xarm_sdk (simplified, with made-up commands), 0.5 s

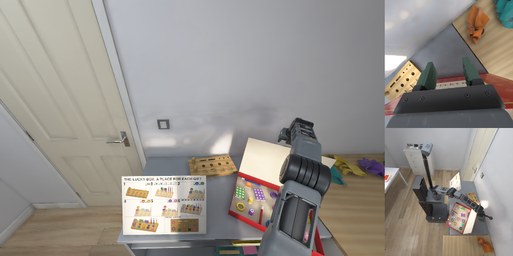R 649 -393 333, 51 -25 -82, -45 -89 0, 56. Base. Camera 30 167 808, 85 1 -53, 1 -100 0
arm.set_servo_cartesian([649.3, -393.4, 333.1, -179.9, -34.6, -26.7])
arm.set_gripper_position(506)
base.move(0.0, 0.0, 0.0)

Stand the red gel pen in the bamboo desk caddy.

arm.set_servo_cartesian([656.8, -397.5, 333.1, -180.2, -36.7, -26.6])
base.move(0.1, 0.0, 0.0)
